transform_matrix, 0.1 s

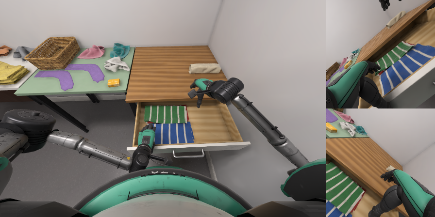R 468 -164 935, 18 3 -98, 97 14 18, 96, tips 15 -10 124, 21 104 125, 4 104 125, -13 105 121, -28 103 103. L 305 57 773, 28 -3 -96, -96 6 -28, 96, tips 16 21 120, 21 -104 124, 4 -104 125, -12 -105 121, -28 -102 104. Base. Head 0 52. Camera 101 0 1350, 57 0 -82, 0 -100 0
right matrix: -0.144 0.974 0.175 0.468 0.990 0.141 0.026 -0.164 0.001 0.177 -0.984 0.935; gripper: 0.096; thumb: 0.015 -0.010 0.124; index: 0.021 0.104 0.125; middle: 0.004 0.104 0.125; ring: -0.013 0.105 0.121; little: -0.028 0.103 0.103
left matrix: -0.067 -0.959 0.277 0.305 -0.998 0.062 -0.027 0.057 0.008 -0.278 -0.961 0.773; gripper: 0.096; thumb: 0.016 0.021 0.120; index: 0.021 -0.104 0.124; middle: 0.004 -0.104 0.125; ring: -0.012 -0.105 0.121; little: -0.028 -0.102 0.104
base: 0.000 0.000 0.000
head: -0.001 0.899

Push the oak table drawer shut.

right matrix: -0.143 0.975 0.171 0.469 0.990 0.141 0.026 -0.164 0.002 0.173 -0.985 0.934; ring: -0.012 0.105 0.121
left matrix: -0.049 -0.917 0.397 0.337 -0.999 0.042 -0.028 0.060 0.009 -0.398 -0.917 0.779; gripper: 0.093; thumb: 0.015 0.003 0.126; little: -0.028 -0.104 0.103
